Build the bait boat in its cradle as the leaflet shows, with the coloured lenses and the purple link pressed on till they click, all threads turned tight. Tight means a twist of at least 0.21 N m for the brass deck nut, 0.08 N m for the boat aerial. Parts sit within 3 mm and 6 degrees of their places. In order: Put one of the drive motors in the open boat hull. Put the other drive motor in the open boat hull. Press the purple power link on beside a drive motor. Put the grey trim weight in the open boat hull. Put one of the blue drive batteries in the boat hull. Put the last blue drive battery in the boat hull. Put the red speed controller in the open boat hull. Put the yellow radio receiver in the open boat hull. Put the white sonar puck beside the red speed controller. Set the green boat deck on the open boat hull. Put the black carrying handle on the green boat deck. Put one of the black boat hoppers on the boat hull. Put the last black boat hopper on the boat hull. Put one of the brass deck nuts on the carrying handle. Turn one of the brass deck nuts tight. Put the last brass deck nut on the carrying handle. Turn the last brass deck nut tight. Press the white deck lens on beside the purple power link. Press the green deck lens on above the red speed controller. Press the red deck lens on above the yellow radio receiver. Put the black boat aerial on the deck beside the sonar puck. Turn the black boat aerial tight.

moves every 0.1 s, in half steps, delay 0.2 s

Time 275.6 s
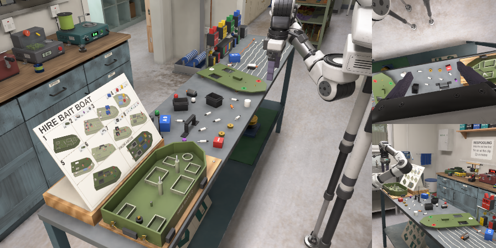C533 R575620511500600500458500409110e602596590

hold
R494496499502494506500
R485490496503482515500
R477484492503470525500
R472482488503458535500
R470480489500454542500e503512508
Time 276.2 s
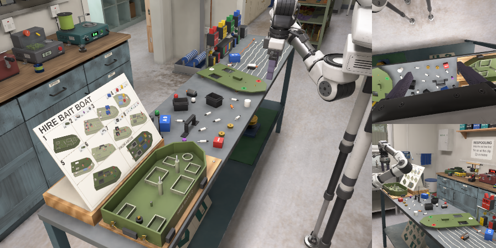C533 R573619511492600501467499406110e600596590

R472478488499452543500e517514517
R473478487496454540500e508530521
R473480487493458535500e512534523
R476482488491466529500e518530524
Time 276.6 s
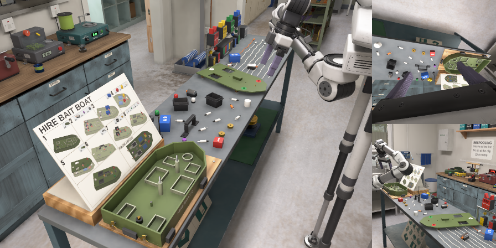C533 R567614508464593494502495400110e600599591

R483484490492474520500e507528517
R490490493495484511500e496522508
R495496496498494504500
R499500498
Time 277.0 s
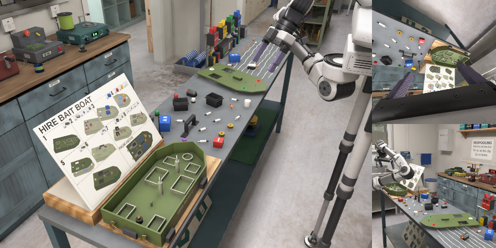C533 R563611506450584479527492404110e602606595

hold
hold
B501498500
B505492499
B510484497
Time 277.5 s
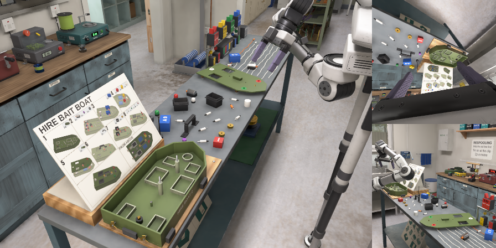C533 R562611505450584478528492404110e601608596

B514476495
B518470494
B521465494
B523462493
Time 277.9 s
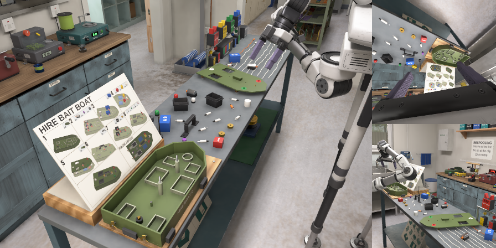C533 R561611513449584479527492404110e601607603

B523461493
B523462493
B522464493
B519468494
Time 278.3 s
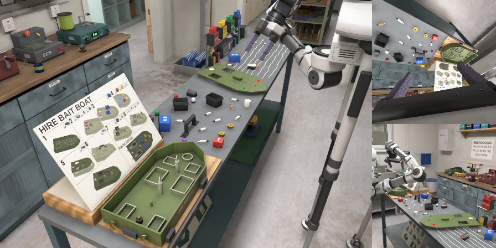C533 R560611535449584480525492404110e601607624

B516474495
B512481497
B507488498
hold
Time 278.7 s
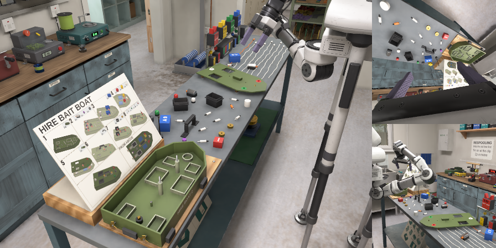C533 R558611554449584480523492403110e602608642

hold
hold
hold
hold
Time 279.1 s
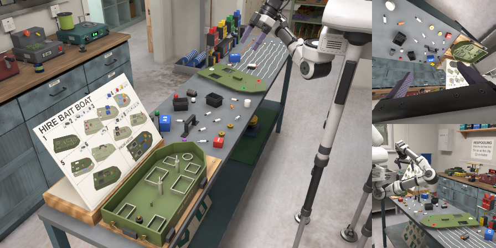C533 R558611558449584481523492403110e602608646

hold
hold
R505512528502510499460
R512526558500522497460e565510529
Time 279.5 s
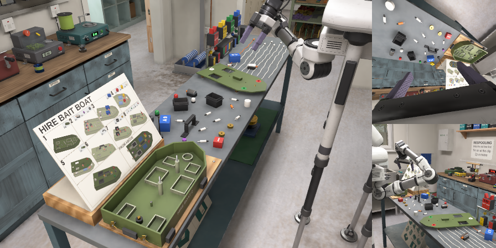C533 R558611557449584481523492403110e602607646

R520538586501536494460e606508537
R525544606501548492460e621510534
R526550614500558490460e640502522
R527550616500564490473e633498510
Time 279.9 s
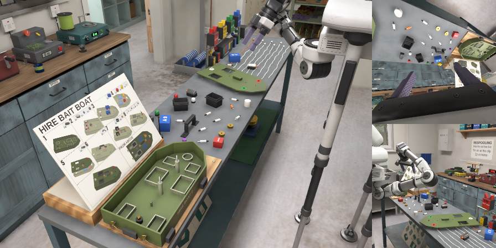C533 R561616568448585489508492401087e614609651

R529548612499568488500e613496500
R530546607497570490500e614480484
R528546601496570488500e603470475
R527542596495570489500
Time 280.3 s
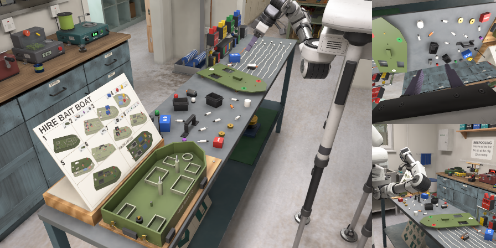C533 R567626593455589512462493408046e642610653

R527540592494570492500
R527540589494570492500
R526540584493570493500
R525538583491570494500
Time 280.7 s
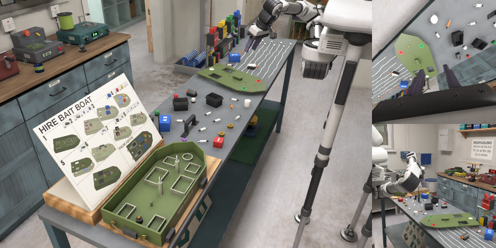C533 R573636614473592527420494441046e660606649

R526538580489570495500
R526538580490570497500
R525538578490570500500
R522538578490568500500e514496492
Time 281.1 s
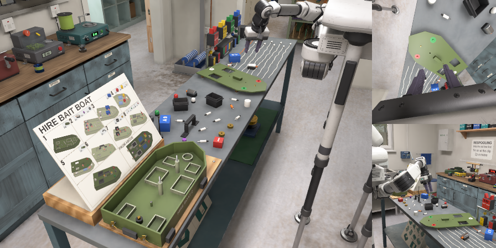C533 R579644632493595529401495490046e666604646

R522538578488568501500
R523538577490570503500
R522540578491570504500
R521540581492568506500
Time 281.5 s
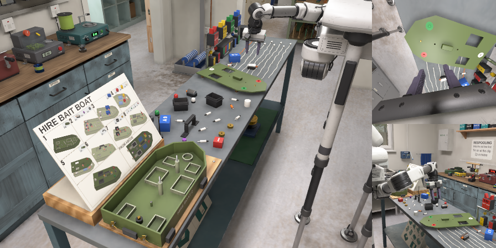C533 R584653649506598521409497541046e669604644

R521542584493568507500
R522544588495570506500
R521544594496570508500
R520546596495568511500
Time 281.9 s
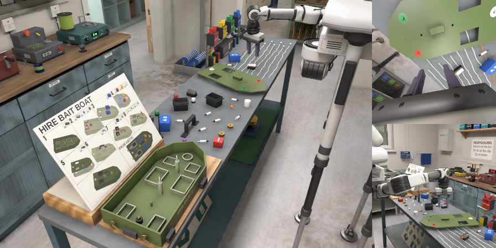C533 R589661667510599509442498582046e671608645

R523548600497566510500
R521550604500562510500
R520548599501554509500
R517542589500544507500
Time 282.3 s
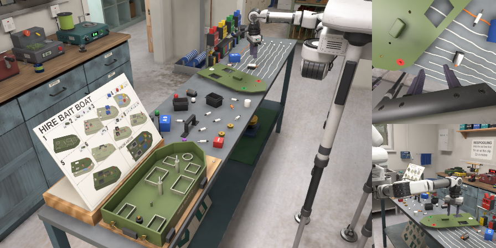C533 R594671688506600501491500600046e671615648

R513532569501530504500
R508522549502518503500
R503510525504508502500
hold
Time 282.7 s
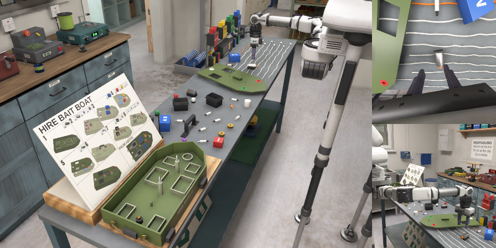C533 R598680707501600499525501597046e667622651

R497500500500500500500
hold
R500500500
R500502500
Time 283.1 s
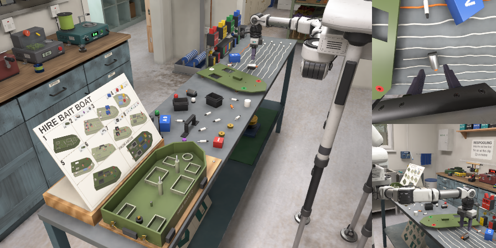C533 R599682710500600500529500596046e666623651

R497518500500502500500
R494536502500504500500
R497548502
R498550501
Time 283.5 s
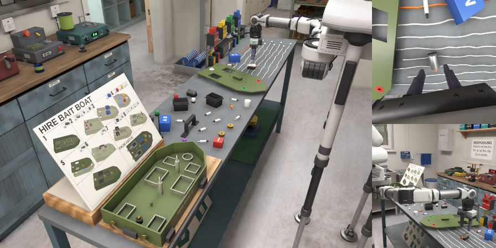C533 R599683710500600500529500596046e666624652

R499544498
R499532498
R500518500
hold
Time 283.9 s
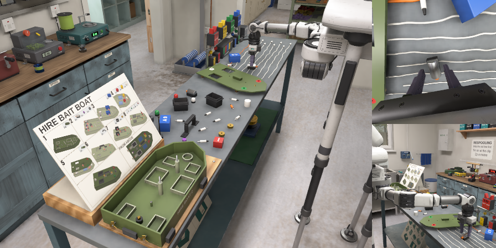C533 R598693710500600500531500595046e666629653

hold
R500500500500500500460
R500500500500500500460
R500500500500500500460
R500498500500500500460
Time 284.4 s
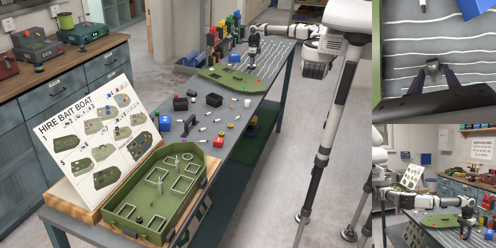C533 R598696710500600500531500595046e666630653

R500500500500500500470
hold
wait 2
R500468500
R498440494500498500500
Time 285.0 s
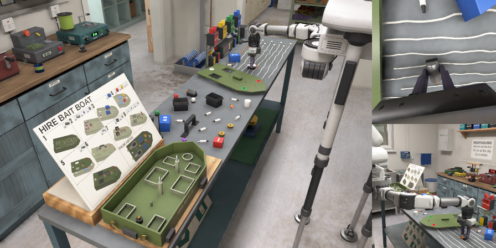C533 R598696710500600500531500595029e666630653

R490444458500486500500
R479468419500474500500
R469480396500462500500
R467484386498456501500
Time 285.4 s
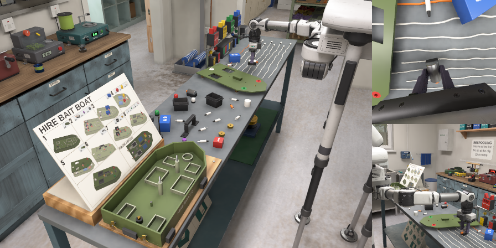C533 R597687707500600500527500596029e667625651

R466484381498450501500
R467484379498444501500
R467484379498440501500
R465486380498438501500
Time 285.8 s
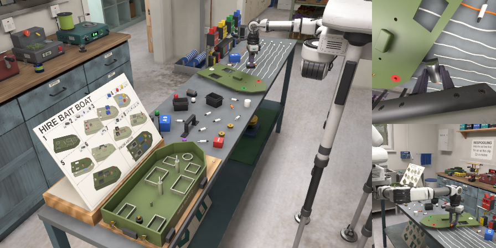C533 R590683683500600500495500600029e673621649

R465486380500434500500
R465490380499430498500e475504513
R466492381497428500500
R466494384498428501500
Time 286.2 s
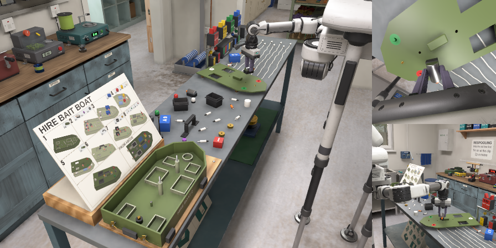C533 R583680657500600501451499587029e672619648

R468494387500428500500
R468494390500428500500
R470494393497428500500
R470494393497428500500
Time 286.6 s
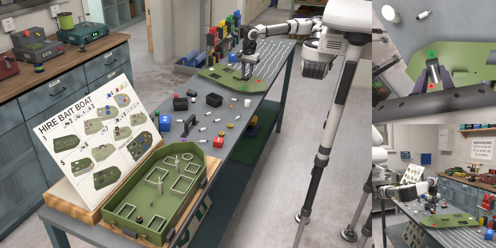C533 R575679632500600501413500550029e663620652

R469494396498430501500
R469494396498430501500
R471496398500430500500
R471496398500428500500
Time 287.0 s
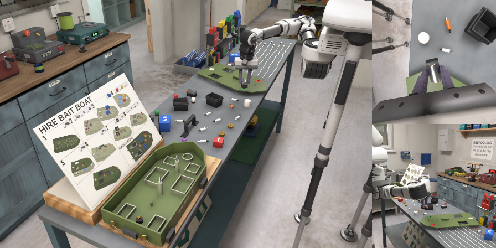C533 R569678610500600500400500498029e645620656

R471494398500428500500
R471494398498430501500
R472494397497430500500
R472496397499430498500
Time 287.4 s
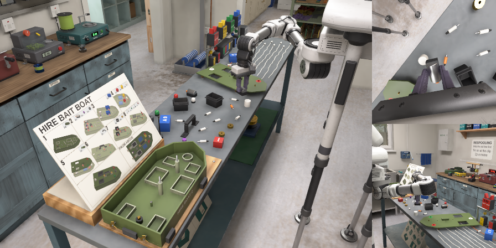C533 R562677587500600501415501447029e621619655

R471496395500428500500
R471494395498428501500
R470494393498430501500
R468496390500430500500
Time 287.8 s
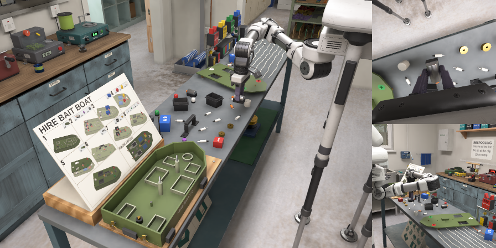C533 R556676565500600500455501411029e594619646

R467496386500430500500
R467494383498430501500
R469494382498430501500
R469494382500432500500
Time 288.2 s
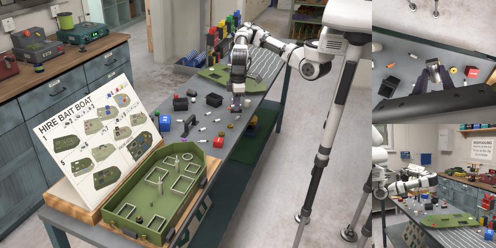C533 R548675541501600500506500400029e571620628

R466496381500438500500
R466496381498442501500
R466494381498444501500
R466494384498448501500
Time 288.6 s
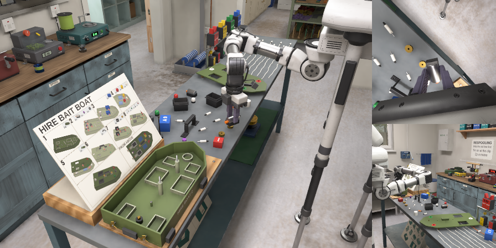C533 R541674515501600501554500416029e555622604

R468496390498456501500
R470496401498464501500
R477496423501474502500
R484496447501484502500
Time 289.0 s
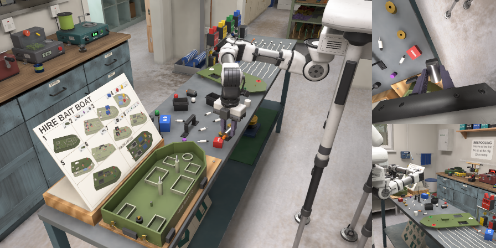C533 R534673490501600500582499442029e547623579

R491498474498492501500
R495498494
hold
hold
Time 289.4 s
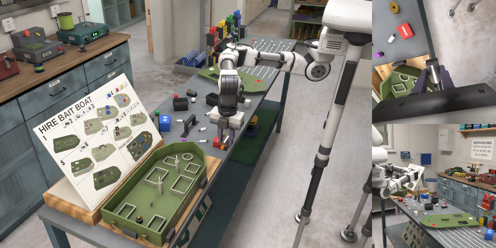C533 R530672478500600500589500455029e547623565

hold
B500503500
B501507500
B503511500
B504515500
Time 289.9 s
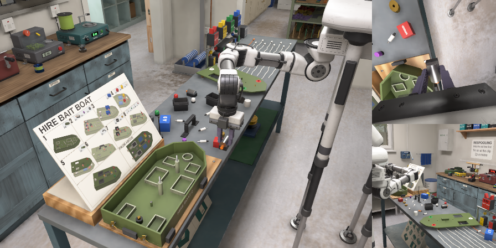C533 R530672478500600500589500455029e547623565

B505520500
B505524500
B506528500
B507531500
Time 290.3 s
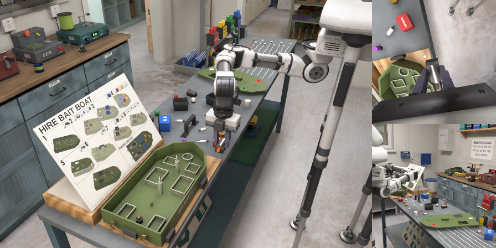C533 R526672473500600500589500455029e542623561

B508534500
B508537501
B509539501
B509541500
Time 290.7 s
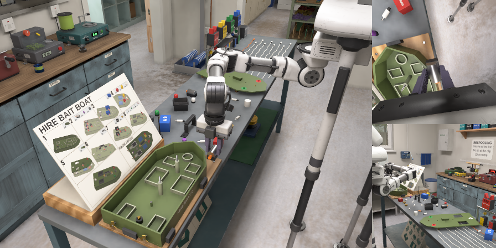C533 R517672462500600500589500455029e534623550

B510543500
B510544500
B510544500
B510543500
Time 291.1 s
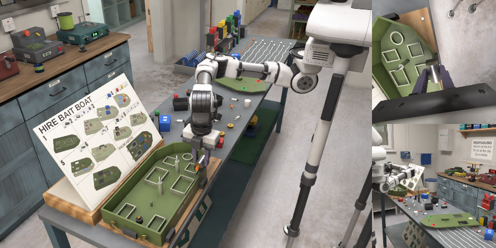C533 R506672448500600500589500455029e522623536

B510543501
B509542501
B509541500
B509539500
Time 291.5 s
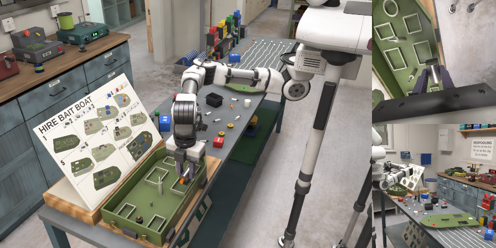C533 R493672433500600500589500455029e510623521

B508536500
B507533500
B507530500
B506527500
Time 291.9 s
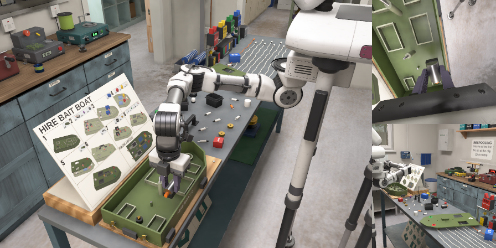C533 R482672419500600500589500455029e499623507

B505523501
B504519501
B504515500
B503510499
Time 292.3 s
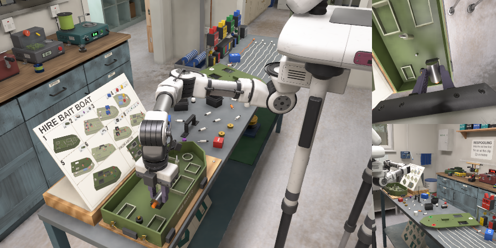C533 R474672410500600500589500455029e491623498

B501505500
hold
hold
hold
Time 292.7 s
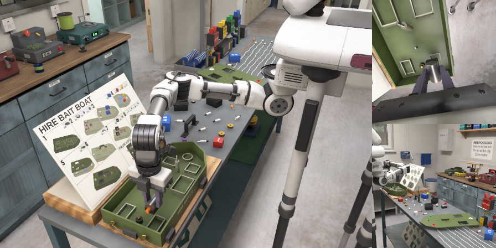C533 R471672406500600500589500455029e488623494

hold
hold
hold
R500526490
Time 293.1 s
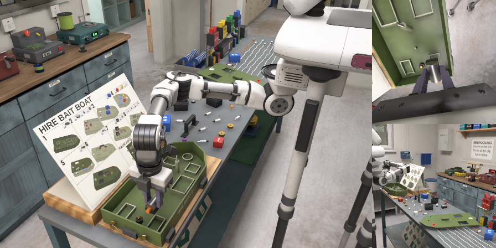C533 R472672406500600500589500455029e488623494

R500552483
R501562487
R499552496
R502530499
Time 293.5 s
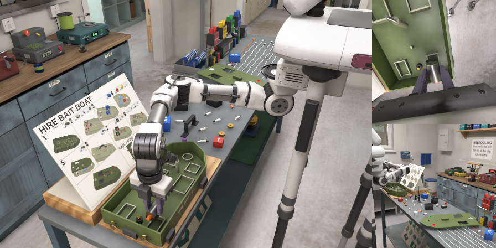C533 R472679404500600500589500455029e488626492

hold
hold
hold
hold
R498506501498502501500
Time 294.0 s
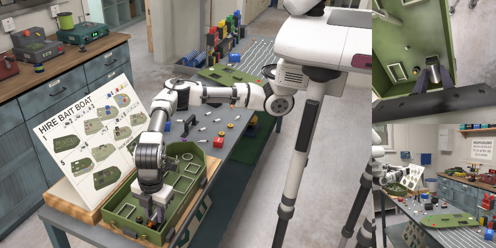C533 R472685404500600500589500455029e487629492

R498514504497502502500
R500516503
R500512500
hold
R500504500
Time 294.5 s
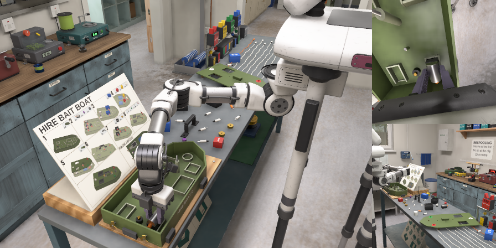C533 R471687404499600498589500454029e487631493

hold
hold
hold
R500506500
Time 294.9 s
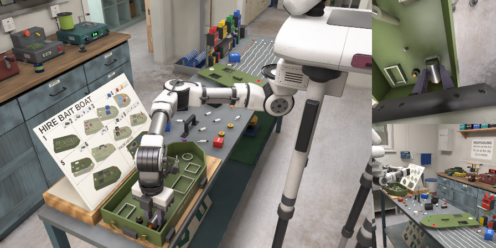C533 R471688404499600498589500454029e487631493

R500514500
R500516500
R500510500500500500510
R500506500500500500509
hold
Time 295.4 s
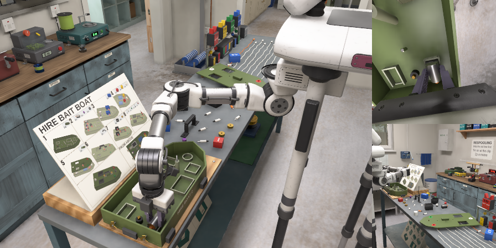C533 R471690404499600498589500454029e487632493

hold
R500500500
hold
hold
hold
